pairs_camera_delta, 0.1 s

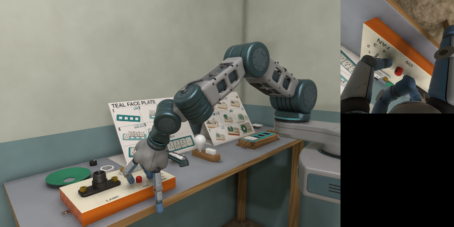R -92 203 756, -33 75 58, -82 7 -56, 43, tips 0 -30 158, 124 0 138, 0 33 158, 24 0 98. Base. Camera 374, -2 -99 -15

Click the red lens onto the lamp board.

position x=+0 y=-11 z=-1 rotation rx=-0.1 ry=+0.0 rz=+0.0 grip=+2 thumb thumb_x=+0 thumb_y=-2 thumb_z=+0 index index_x=+1 index_y=+0 index_z=+0 middle middle_x=+0 middle_y=+0 middle_z=+0 ring ring_x=+0 ring_y=+0 ring_z=+0 | base forward=+0 left=+0 turn_left=+0.0
